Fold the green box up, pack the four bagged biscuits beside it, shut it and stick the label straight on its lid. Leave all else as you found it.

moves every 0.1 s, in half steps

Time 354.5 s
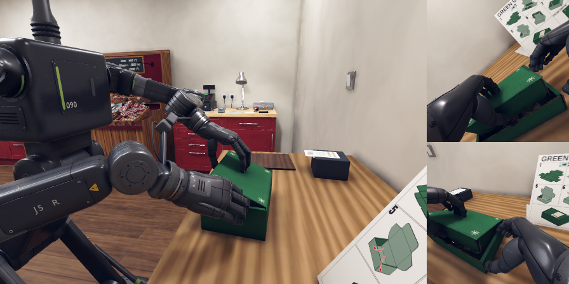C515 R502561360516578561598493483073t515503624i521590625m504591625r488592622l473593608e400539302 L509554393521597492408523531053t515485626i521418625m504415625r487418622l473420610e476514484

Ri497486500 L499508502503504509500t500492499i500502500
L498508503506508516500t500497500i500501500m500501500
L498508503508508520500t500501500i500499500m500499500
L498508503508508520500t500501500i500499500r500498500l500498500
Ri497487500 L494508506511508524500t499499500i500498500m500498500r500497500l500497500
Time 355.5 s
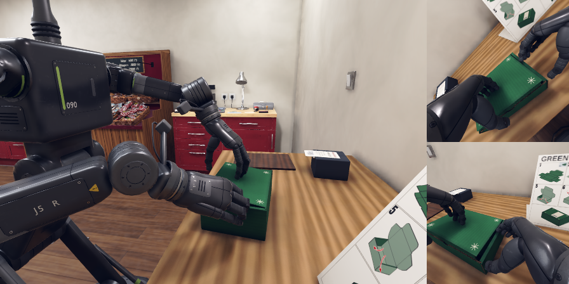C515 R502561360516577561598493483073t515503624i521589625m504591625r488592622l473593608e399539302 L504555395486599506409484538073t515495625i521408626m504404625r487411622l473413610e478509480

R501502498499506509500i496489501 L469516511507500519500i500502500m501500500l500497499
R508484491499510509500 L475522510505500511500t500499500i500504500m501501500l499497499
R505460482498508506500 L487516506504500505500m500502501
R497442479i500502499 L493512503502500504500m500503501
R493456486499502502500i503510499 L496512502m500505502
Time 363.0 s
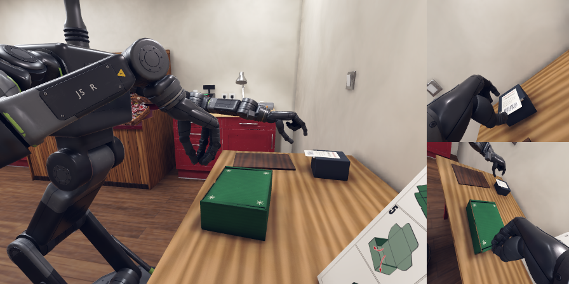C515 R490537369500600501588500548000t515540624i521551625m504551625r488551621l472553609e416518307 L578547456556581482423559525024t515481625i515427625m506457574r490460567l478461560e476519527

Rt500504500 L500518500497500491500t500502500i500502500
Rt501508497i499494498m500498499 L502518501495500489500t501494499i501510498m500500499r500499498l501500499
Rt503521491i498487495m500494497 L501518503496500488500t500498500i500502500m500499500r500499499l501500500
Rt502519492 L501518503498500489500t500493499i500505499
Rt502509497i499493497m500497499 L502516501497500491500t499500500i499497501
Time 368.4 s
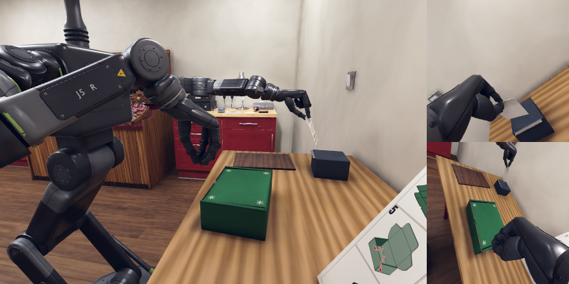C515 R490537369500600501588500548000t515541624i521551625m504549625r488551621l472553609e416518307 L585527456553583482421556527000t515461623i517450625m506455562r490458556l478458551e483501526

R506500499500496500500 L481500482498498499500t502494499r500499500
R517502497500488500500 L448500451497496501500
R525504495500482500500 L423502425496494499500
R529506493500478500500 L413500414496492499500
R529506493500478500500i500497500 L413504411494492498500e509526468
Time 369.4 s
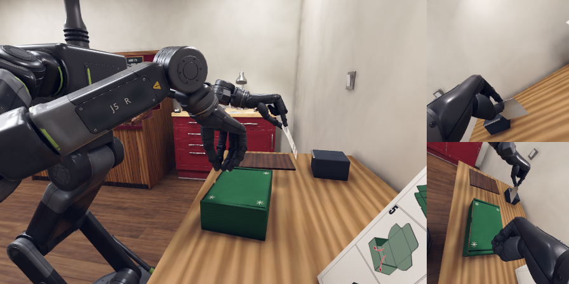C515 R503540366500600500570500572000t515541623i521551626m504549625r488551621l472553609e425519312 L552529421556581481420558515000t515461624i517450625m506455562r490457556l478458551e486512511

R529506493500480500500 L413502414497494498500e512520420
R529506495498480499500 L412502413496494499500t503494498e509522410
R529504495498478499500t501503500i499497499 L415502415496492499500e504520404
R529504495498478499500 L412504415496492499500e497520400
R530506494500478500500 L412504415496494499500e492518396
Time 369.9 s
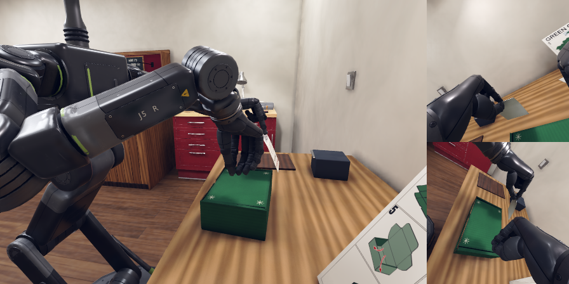C515 R511542364500600500555500583000t514541624i521550626m504549625r488551621l472553609e432519316 L531530400558580482420560508000t516461624i517450625m506455562r490457556l478458551e488517489

R530506494500478500500t501503499i500498499 L410502414496494499500e485516392
R524504497501484498500 L430500432497494498500e484512412
R510498499499492497500 L461500465
R501498503
hold
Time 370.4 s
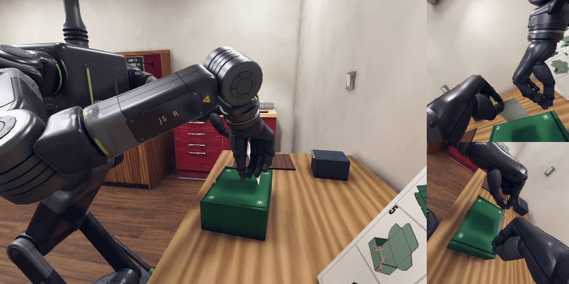C515 R515543362500600500545500589000t514540624i521549625m504549625r488551621l472553609e437518320 L517530386559579482421561504000t516461624i517450625m506455562r490457556l478458551e485520473

Rt501504498
hold
Ri500501500
hold
R497498501t501504499 L499498504
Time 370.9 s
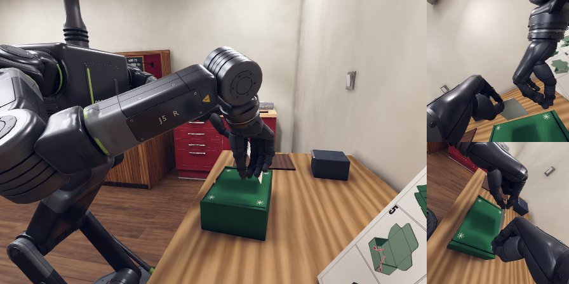C515 R515543363500600500546500589000t514540624i521549625m504549625r488551621l472553609e437518320 L518530386559579482421561504000t516461624i517450625m506455562r490457556l478458551e485520473

hold
Ri501501500
Rt501503499
hold
R499498504 L499502502498500499500
R504502519i500502500 L498522503496504495500
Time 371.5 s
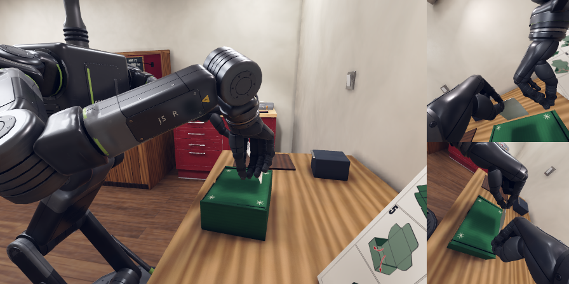C515 R515543362500600500546500589000t514539624i522548625m504549625r488551621l472553609e437518320 L518531386559579482421561504000t516461624i517450625m506455562r490457556l478458551e485520473

R510508535 L496546507493506488500
R515512546 L491558511490506486500
R515514546499498502500 L482556512492506487500e488532521
R515512546t500503499 L472548513e490526515
R513512545500500500500 L464542515t500493498i501508497e489524509
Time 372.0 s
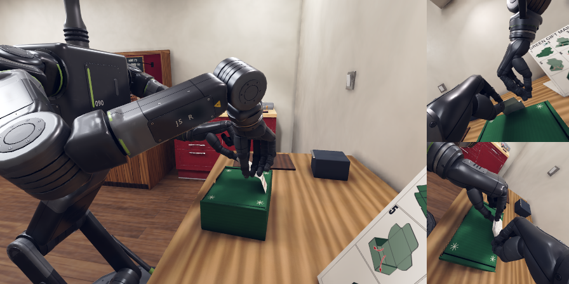C515 R519546372499600500545500589000t514539624i521548625m504549625r488551621l472553609e442520325 L515543388565572475427568504000t516462624i517450625m506455562r490457556l478458551e482528478

R513512545 L463538512t499493498e488524504
R513512545 L467538510e486522503
R515514546 L475540510e487522501
R515512543 L480536508e489520502
R509508530 L487524508
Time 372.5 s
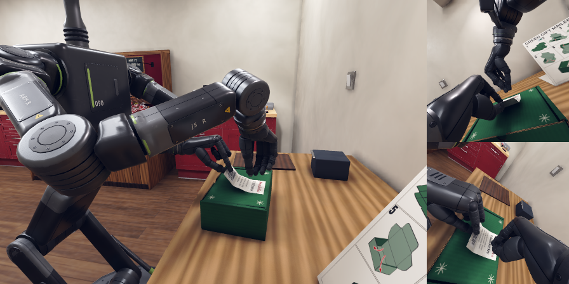C515 R523550382500600500545500589000t514539624i521548625m504549625r488551621l472553609e446522331 L508553390565572475427568504000t515462624i517451625m506455562r490457556l478458551e479533479

hold
R498496503
L497498501
hold
R499498502
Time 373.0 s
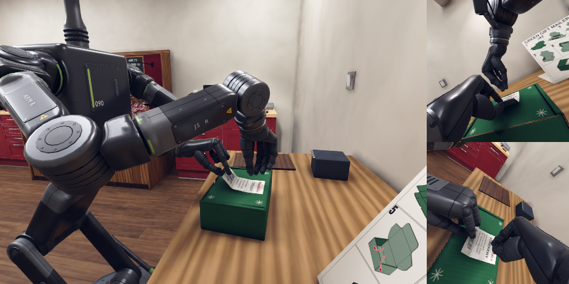C515 R523550384500600500545500589000t514539624i521548625m504549625r488551621l472553609e447522332 L507554390565572475426568504000t515462624i517451625m506455562r490457556l478458551e479534480

L499498502498500499500
hold
R499498504
hold
hold
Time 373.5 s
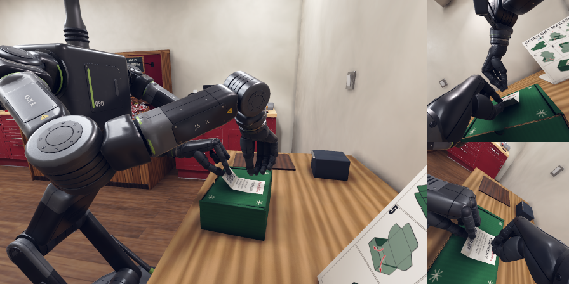C515 R523551384500600500545500589000t514539624i521548625m504549625r488551621l472553609e447522332 L507554390565571475427568503000t515462624i517451625m506455562r490457556l478458551e479534480

hold
R500520500 Lt501495498i501505498
R502542501 Lt500498499i500502499
R502554501 Lt500501500i500499500
R502544501 Lt500502500i500499500
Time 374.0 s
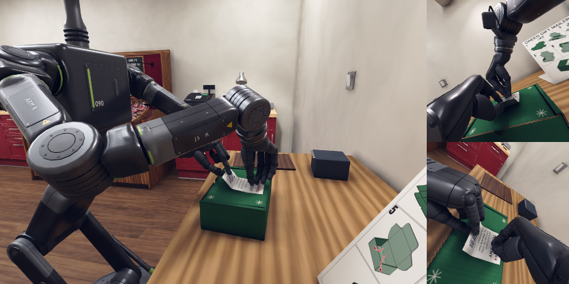C515 R524558384500600500545500589000t514539624i521548625m504549625r488551621l472553609e446525333 L507554390565571475427568503000t515462624i517450625m506455562r490457556l478458551e479534479

R499532502 Lt500502500i500498500
R498522503 Lt500503500i500497500
Rt502516494i500495498m500497499 Lt500506500i499492500m500500502r500501501l500501501
Rt504528487i498488494m501494497 Lt501508500i499490500r500501504
R498518503t505534482i498484492m501492496 Lt501508501m500501505l500501504
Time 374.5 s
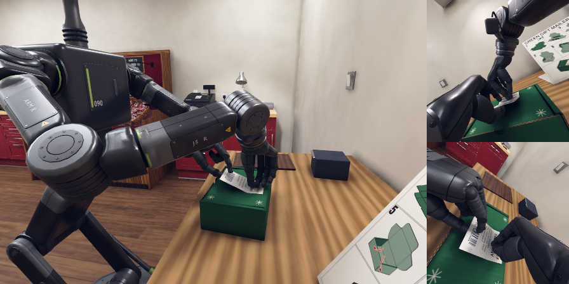C515 R524559384500600500545500589000t513541623i520547624m504547624r488551621l472553609e446526333 L507554390565571475427568503006t515469624i516441625m506455564r490458558l478459552e479534479

Rt505532484r500496500l500496500 L503498502t501507501i499495501m500502508r500501507l501503505
Rt505526488i500487494m500494497 L498498503m500501505l501502506
Rt505521491i500490495m500497498r500499500l500498500 L492498504r500501505
Rt505522490m501496498r500503500l501503500 L481500507m500500502r500500502l500500503
Rt506524490i501489495 L470498509t499501500m500500502r500500502
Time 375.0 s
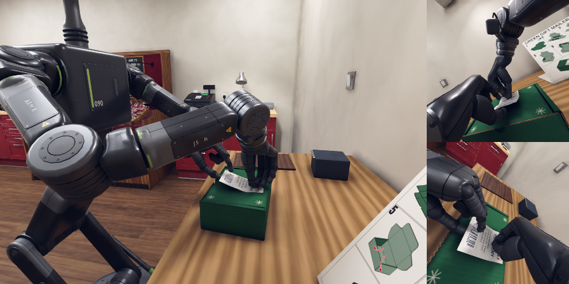C515 R524559384500600500545499589000t513543623i520548624m504548624r488550621l473551609e446526333 L505554390565571475427568503012t516474625i516438626m506456571r490459565l478461559e479535480

Rt506525489i500488494l500503500 L455498513t499499500m500500502
Rm500495497 L449498519502502501500t499495500m500500502
R496518502t505525488i497488494 L465488532506508506500t500494500m500500502e492514533
Rt506526487i499486493m501494497 L491478549511518512500m500500502e508494568
Rt507527487i500485493m501493497 L517466562516526515500
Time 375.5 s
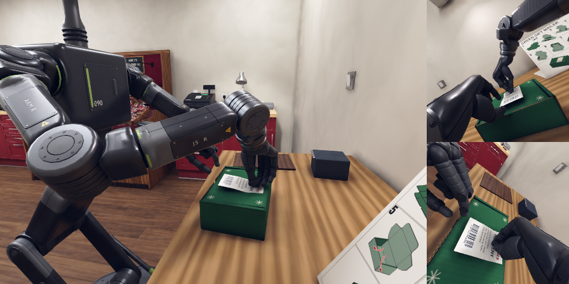C515 R524559384501600501545499589000t513546622i522548624m504549624r488551622l472553609e446526333 L498552398559576473424564513006t515469625i516438626m506456574r490459566l478461559e477537486

Rt507527486 L526462565518530517500
Rt506527485 L527460564518530517500
Rt507528484i498485492m501493496 L525460564519530518500e519426606
Ri498484492m502492496 L523460563519530518500e513418604
Rt507528484 L524462561519532518500e503414600
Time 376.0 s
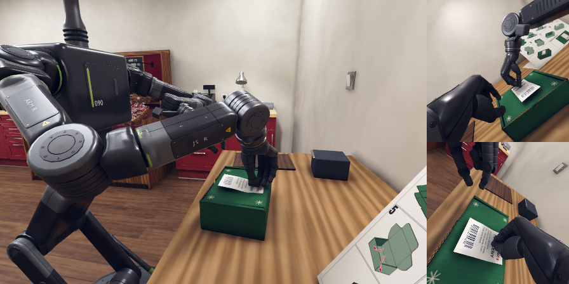C515 R524559384501600501545499589000t512547622i521547624m504549624r488551622l472553609e446526333 L503543414541588474423548542006t515468625i516438626m506456574r490459566l478461559e483521511

L524464561518532519500e493416598
L524462561518530519500e485416591
L524462561518530519500
L523464559518528517500
L515474539511520512500
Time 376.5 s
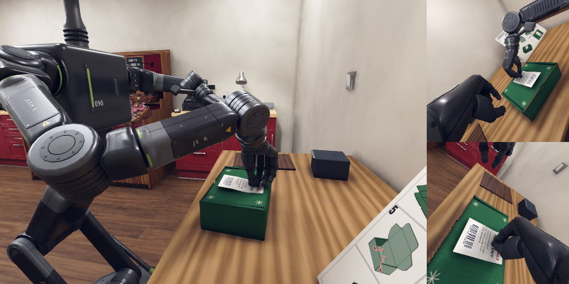C515 R524559384501600500545499589000t513547622i521547624m505549624r488551622l472553609e446526333 L508534429522596480431529566006t515468625i516438626m506456574r490459566l478461559e479501533

Rt506525486i499486493m499493497
Rt504517491i499491496m499495499
Rt503509495i501496498m499498500
Rt502500498i503501500m500501501
Rt501497500i501503501m499503502
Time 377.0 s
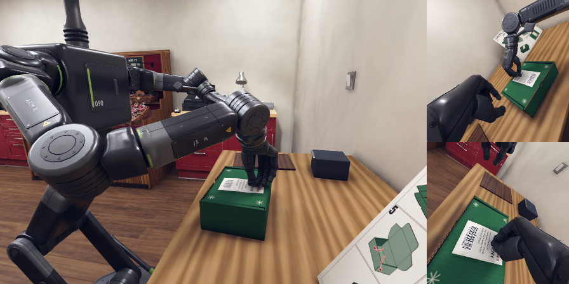C515 R524559384501600500545499589000t513544622i522547624m503548624r488551622l472553609e446526333 L508534430520596480432528568006t515468625i516438626m506456574r490459566l478461559e478499535

Rt500497500i501504502
Rm499504503 L501502498
L502502497
hold
hold
hold
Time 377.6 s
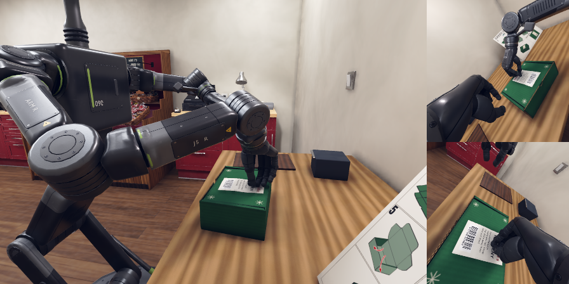C515 R524559384501600500545499589000t512542622i522546624m503548624r488551622l472553609e446526333 L508534429520596481432528568006t515468625i516438626m506456574r490459566l478461559e478499534

R494490498i502506502
R486468500t500499500m499505503
R458472508i501503501
R437498516500502500500t501506498i499498499m500499499
R449530512t503519492i498490495m501494496
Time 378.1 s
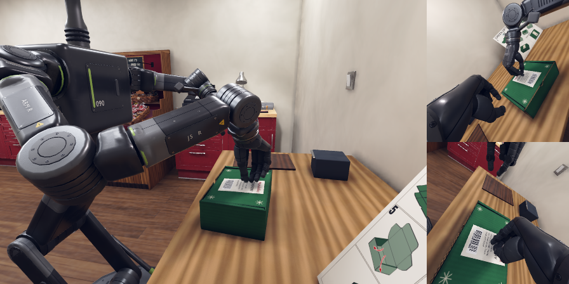C515 R518557386500600500546500589000t513542622i523550626m502553626r488551622l472553609e442527330 L509534429519596481432527568006t515468625i516438626m506456574r490459566l478461559e478499534

R483540503t505530484i497483491m501490494
R504532498t504524488i497486493m501492496
R505518496t503514494i499493497m501496499
R510500492t503505497i504498500m501499501
R509484494t503497500i505503502m501501502
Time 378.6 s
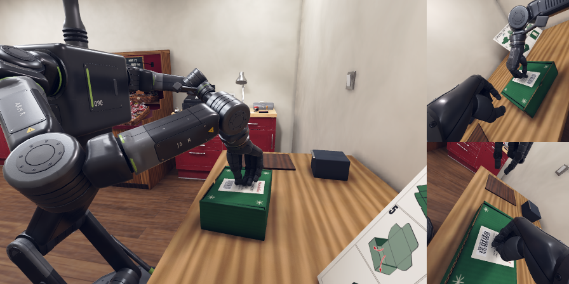C515 R516560386500600500546500589000t512549619i522547624m502550624r488551622l472553609e440529329 L508534429520596480432528568006t515468625i516438626m506456574r490459566l478461559e478499534

R478474505t500492502i502505502m500502502e494488484
R441476521e473496472
R437500519m500501501
R462524511
R489532502t501511496i499493498m501496499
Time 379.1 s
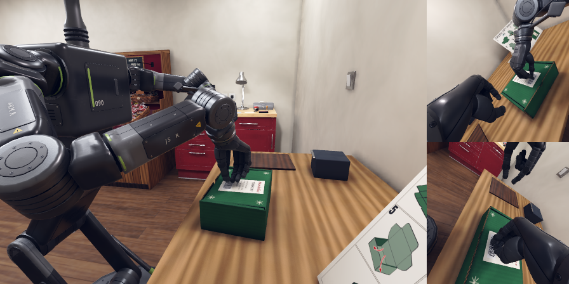C515 R507559389500600500546500589000t512542621i524552626m502552626r488551622l472553609e436529325 L508534429520596481432528568006t515468625i516438626m506456574r490459566l478461559e478499534

R502526501t504525489i498486494m501492496
Rt505530484i497483491m501492495
Rt503519490i496491495m501496498
R500512493t500503498i498498500m501499501
Rt500494503i502502501m501501502
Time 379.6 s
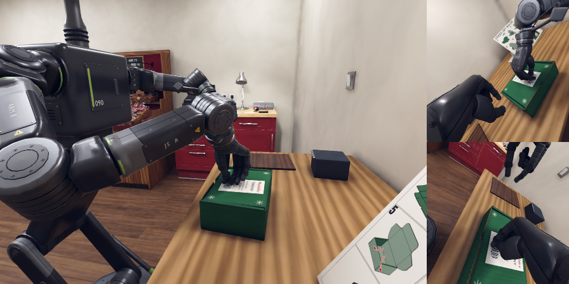C515 R508560389501600500546499589000t514555617i523543623m503547623r488551622l472553609e436530326 L508534429520596480432528568006t515468625i516438626m506456574r490459566l478461559e478499534

Rt498487506i500507503m500503503
Rt498488505i500506501
Ri501505501
R501494498t497485505i502508502m499507503r499503501l499503501 Lt499505500i499495500
R505458503t496471506i504521505m498520505r499511502l497515503 Lt499511500i499490500
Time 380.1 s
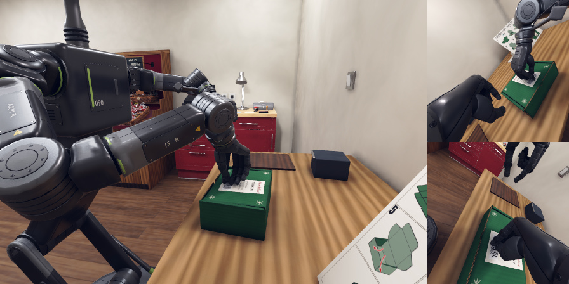C515 R508559389500600500546500589000t514552618i524549625m503548624r487553622l472555610e436530326 L508534429519596481432528568009t515471625i515436626m506456574r490459566l478461559e478499534

R494428494500504500500t496455505i504536504m497536504r500529501l500526502 Lt500515500i500485500
R470418473501508498500t496452504i504538503m499537502r500532499l501530499 Lt500517500i500483500
R439430443504516498500t500473499i499526498m501522498r501523498l502519498 Lt500517500i500483500
R415440418505520496500t501489499i499514498m502510498r501512498l502511498
R406448407505524496500t502498500i497509497l501506498
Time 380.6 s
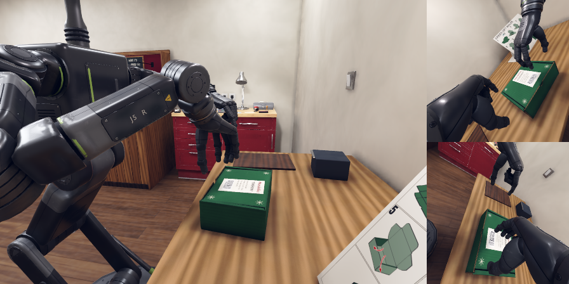C515 R496542377502600502556497583070t511503623i526589628m502588626r488587621l472588610e428524316 L508534429519596480432528568044t515493625i515413626m506456574r490459566l478461559e478499534

R405450408507524497500t502500500i497502498m501502499
R410450412507524497500t502501501l500503499
R410448414507524497500
R429458434504520498500t501501501i499499500m501500500
R459476464t501501500
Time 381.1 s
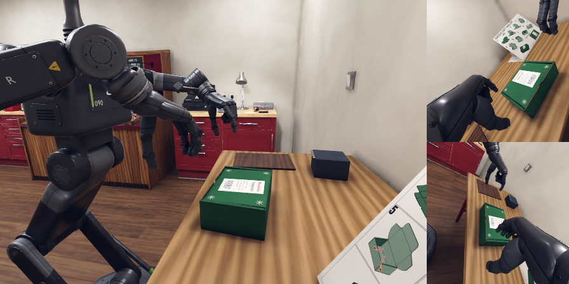C515 R477532358506600506570491571070t513504624i523589626m503589626r488588621l473590609e396510300 L508534429519596481432527568046t515495625i515412626m506456574r490459566l478461559e478499534

Rt501501500
Rm500499500
Rt501501500i499499499
R501498503
hold
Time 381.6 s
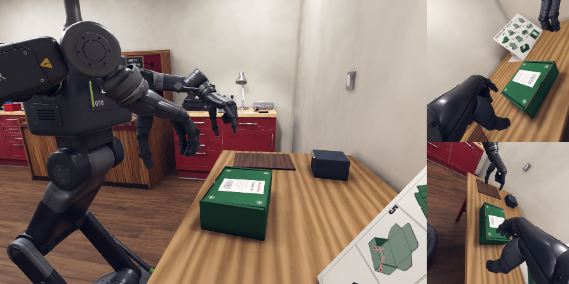C515 R476531357506600506570492571068t514505624i521588625m504588626r488588621l473590609e394508299 L508534429519596481432527568046t515495625i515412626m506456574r490459566l478461559e478499534

L496496502
L495496504
hold
hold
hold
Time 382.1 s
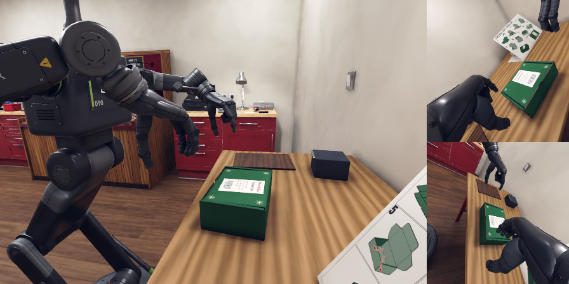C515 R476531357506600506570492571068t514505624i521588625m504588626r488588621l473590609e394508299 L508534429520596481432528568046t515495625i515412626m506456574r490459566l478461559e478499535

hold
hold
hold
hold
hold
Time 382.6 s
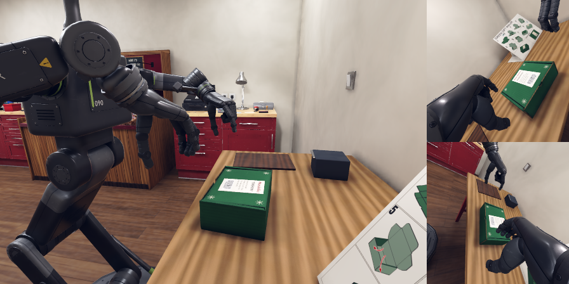C515 R476531357506600506570492571068t514505624i521588625m504588626r488588621l473590609e394508299 L508534429519596481432527568046t515495625i515412626m506456574r490459566l478461559e478499535

done
